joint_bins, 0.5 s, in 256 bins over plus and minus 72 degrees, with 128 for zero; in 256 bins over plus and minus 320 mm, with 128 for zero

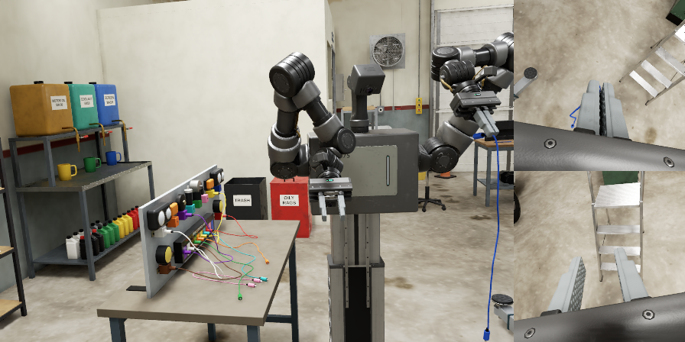R joints 142 -2 -131 141 -70 -37 50, 528 -140 1273, 88 0 -47, 0 -100 0, 33. L joints 167 34 -111 132 -81 19 14, 432 273 1454, 68 18 -71, 25 -97 0, 3. Torso joints 857. Base. Camera 1617 -238 1584, -98 -8 -17, -7 100 -5

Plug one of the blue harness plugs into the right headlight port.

128 128 128 128 128 128 128 77 128 128 128 128 128 128 128 10 128 124 128 128
